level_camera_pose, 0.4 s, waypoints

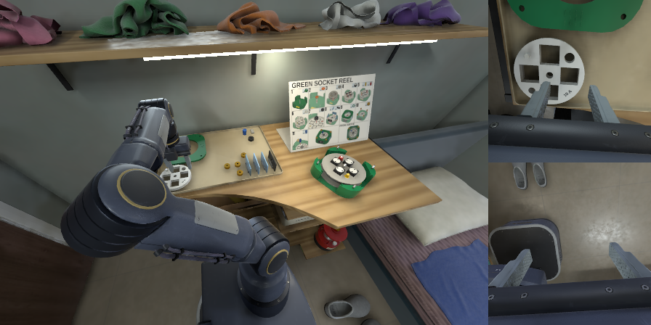R 420 467 -350, 0 100 0, 20 0 -98, 110. L -236 454 401, 1 100 0, 98 -1 21, 54. Base. Head 78 47. Camera 1308, 0 73 68, 100 0 0
R605617163500600500520500402110 L441613350501600500598499521054 B500500500 E500500

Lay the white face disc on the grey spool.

L432614349500600500597500523054
